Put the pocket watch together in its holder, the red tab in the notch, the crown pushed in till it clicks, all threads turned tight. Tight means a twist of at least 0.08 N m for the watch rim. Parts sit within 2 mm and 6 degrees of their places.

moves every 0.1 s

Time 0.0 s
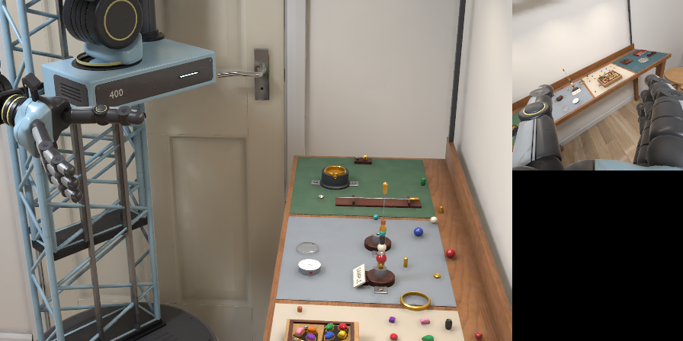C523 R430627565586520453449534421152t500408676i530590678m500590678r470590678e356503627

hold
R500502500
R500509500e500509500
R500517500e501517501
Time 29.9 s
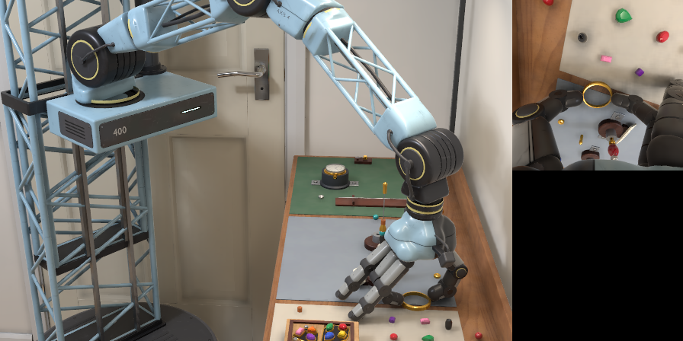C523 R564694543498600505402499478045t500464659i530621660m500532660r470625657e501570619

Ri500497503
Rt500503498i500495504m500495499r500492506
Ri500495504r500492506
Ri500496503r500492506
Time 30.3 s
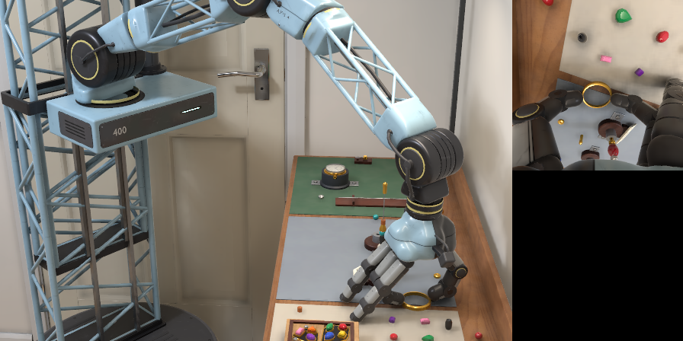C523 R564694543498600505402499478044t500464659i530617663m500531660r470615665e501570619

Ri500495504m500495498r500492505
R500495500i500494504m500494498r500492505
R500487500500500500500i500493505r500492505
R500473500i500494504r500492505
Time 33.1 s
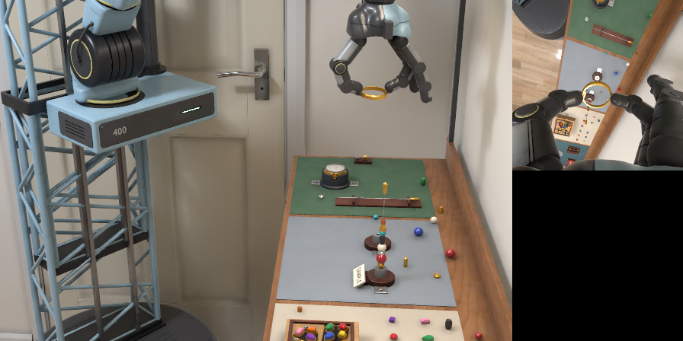C523 R552619613498600503596501526044t500464658i530594677m500531660r470594676e453508650

R493504535501451498500
R494505535501451498500
R494508534501451498500
R494509535501451498500
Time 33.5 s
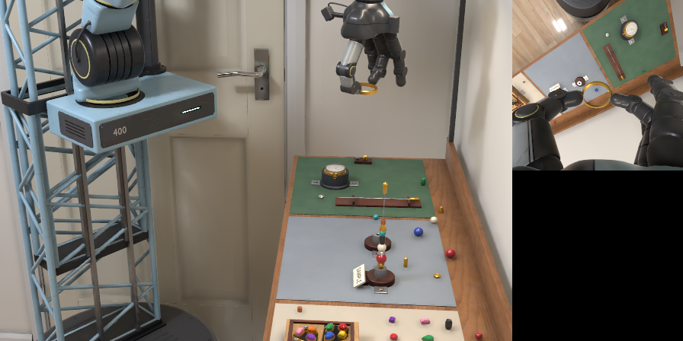C523 R549622628499600503554498584044t500464658i530594677m500531660r470594676e448506652

R494510535501452498500
R494513536501452498500
R494515535501451498500
R493517535501451498500e497502491
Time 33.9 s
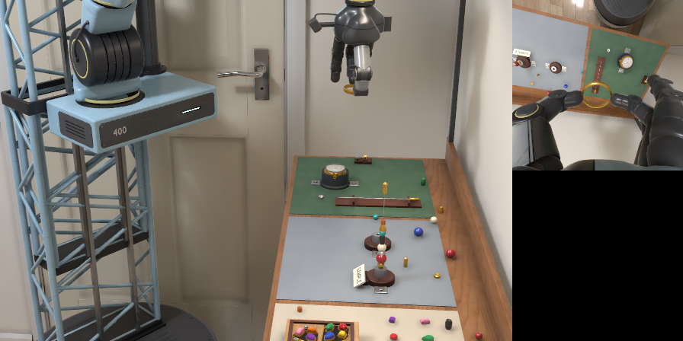C523 R547627643499600503486497599044t500464658i530594677m500531660r470594676e446505651

R493519535501452498500
R493522535501452498500
R494525536501452497500
R494530536501454498500
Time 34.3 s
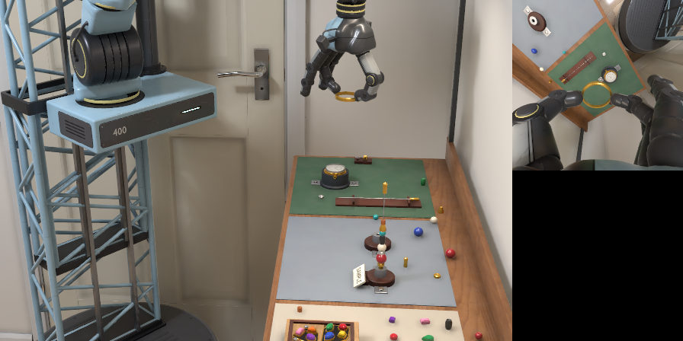C523 R544637658499600503424497565044t500464658i530594677m500531660r470594676e447507646

R494535535501455498500
R494541533501458498500
R494547531501461498500
R495553527501469498500
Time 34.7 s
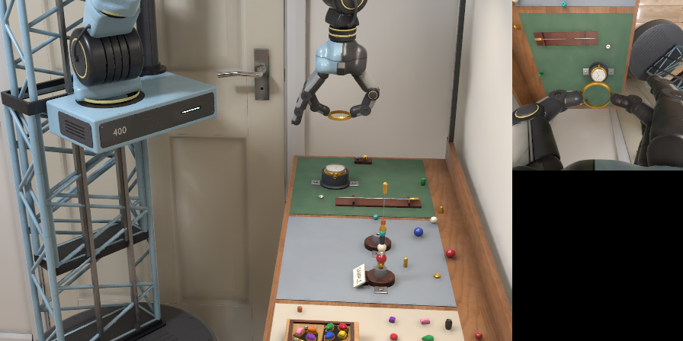C523 R542654672499600504400499508044t500464658i530594677m500531660r470594676e457515637

R496558521500479499500
R497552514500489499500
R498540507500496499500
R498525502
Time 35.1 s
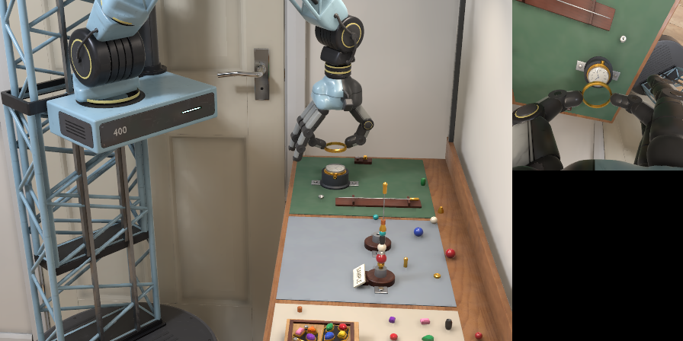C523 R541675679499600504401500486044t500464658i530594677m500531660r470594676e472525634

R499511500
hold
hold
hold
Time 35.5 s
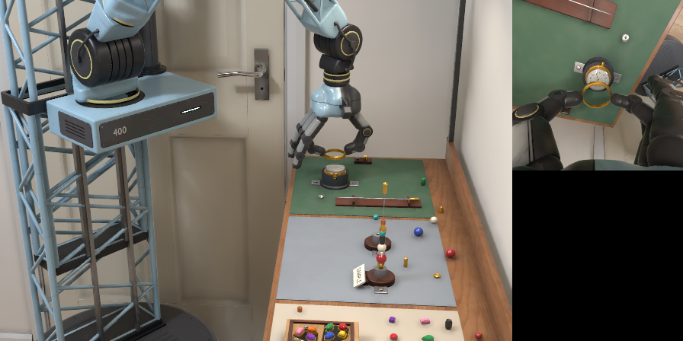C523 R541678679500600504401500487044t500464658i530594677m500531660r470594676e474526634

hold
hold
Rm500493497
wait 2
R500501496
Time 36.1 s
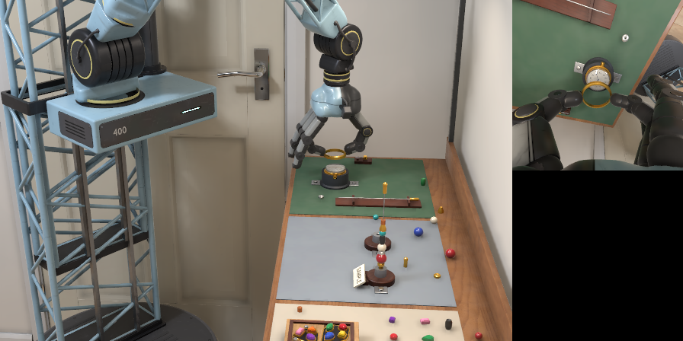C523 R541678679500600504401500487044t500463658i530594677m500531660r470594676e473526634

R500503493
R501507490
R501511490
R500511493
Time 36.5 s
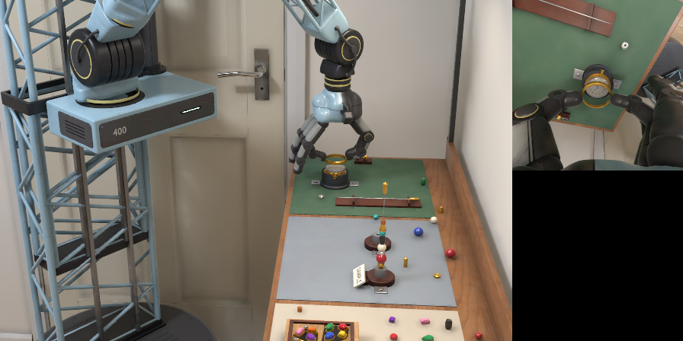C523 R541681675500600504401500487044t500463658i530594677m500531660r470594676e474528632

R499510497
R500508500
R500507501
R500505500
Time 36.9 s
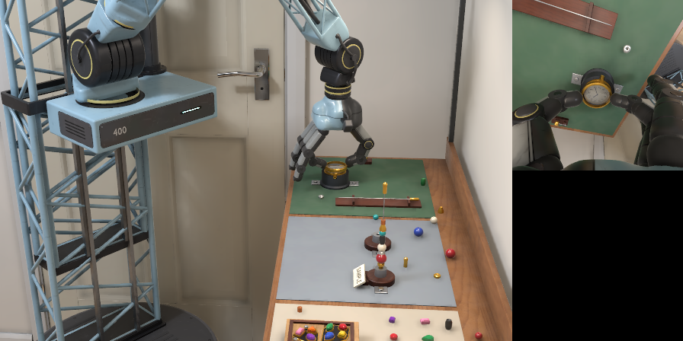C523 R541684675500600504401500487044t500463658i530594677m500531660r470594676e476530631

R499504500
R500503500m500495498
hold
hold
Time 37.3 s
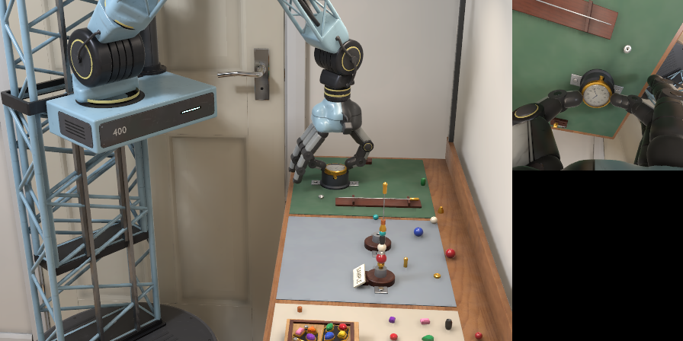C523 R541685675500600504401500487044t500464658i530594677m500531659r470594676e477530631

R500500500500511500500t500505498i500501500m500492498r500501500
R500500500500524500500t500506498
R500500501500537500500m500491497
R500500501500545500500r500499500
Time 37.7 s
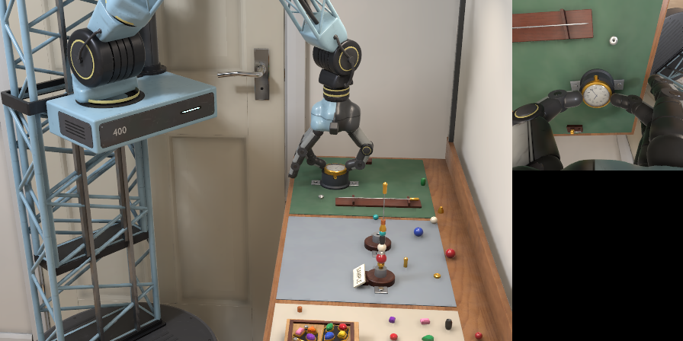C523 R541685675501600504404500527044t500464658i530595676m500531660r470595676e477527636

R500500501500548500500
R500500501500549500500
R500500500500549500500
R500500500500550500500
